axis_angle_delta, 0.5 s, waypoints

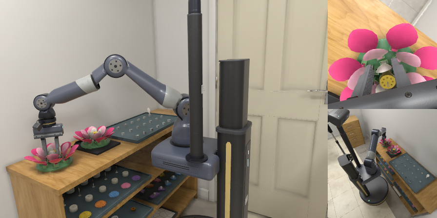R 519 410 78, -2 4 -100, 65 76 1, 36. Base. Camera -411 939 468, 52 -82 -22, -85 -53 -4

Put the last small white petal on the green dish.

position: 0.4 -2.1 4.9; rotation: 0.20 0.97 -0.17 0.1; gripper: 4.0
base: 0.0 0.0 0.0
